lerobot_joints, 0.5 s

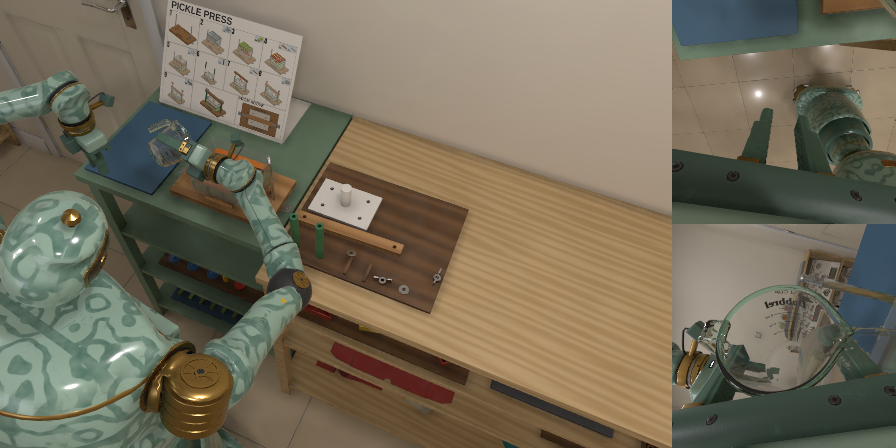R joints 75 0 -65 69 -64 38 -12, 536 230 186, -1 100 -2, 43 -2 -90, 85. L joints 131 72 -101 122 -116 126 -4, 398 329 187, -1 0 -100, -19 -98 0, 25. Torso joints 259. Base. Camera -49 -560 1123, 51 29 -81, 52 -85 2
{"right_j1.pos": 75.0, "right_j2.pos": -0.1, "right_j3.pos": -65.5, "right_j4.pos": 69.5, "right_j5.pos": -64.1, "right_j6.pos": 37.6, "right_j7.pos": -11.7, "right_grip.pos": 77, "left_j1.pos": 131.2, "left_j2.pos": 71.8, "left_j3.pos": -100.6, "left_j4.pos": 121.9, "left_j5.pos": -116.5, "left_j6.pos": 125.6, "left_j7.pos": -4.3, "left_grip.pos": 23, "t1.pos": 258.8, "forward.pos": 0.0, "left.pos": 0.0, "turn_left.pos": 0.0}

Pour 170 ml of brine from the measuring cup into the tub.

{"right_j1.pos": 78.2, "right_j2.pos": 0.8, "right_j3.pos": -69.3, "right_j4.pos": 71.1, "right_j5.pos": -67.5, "right_j6.pos": 35.8, "right_j7.pos": -10.4, "right_grip.pos": 68, "left_j1.pos": 131.2, "left_j2.pos": 71.8, "left_j3.pos": -100.6, "left_j4.pos": 122.0, "left_j5.pos": -116.5, "left_j6.pos": 125.6, "left_j7.pos": -4.2, "left_grip.pos": 23, "t1.pos": 258.9, "forward.pos": -0.1, "left.pos": 0.0, "turn_left.pos": 0.0}
